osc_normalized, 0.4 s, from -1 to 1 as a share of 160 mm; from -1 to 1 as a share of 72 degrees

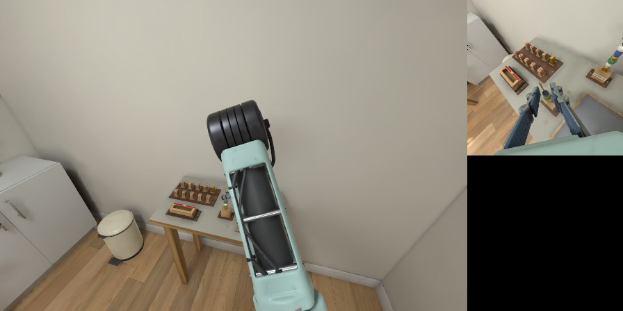R 621 -9 149, 63 32 -71, 45 -89 0, 27. Base. Camera 7 113 754, 83 -21 -52, -25 -97 0

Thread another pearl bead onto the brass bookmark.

[-0.331, -0.281, -0.091, 0.001, 0.006, -0.014, 0.60, 0.000, 0.000, 0.000]
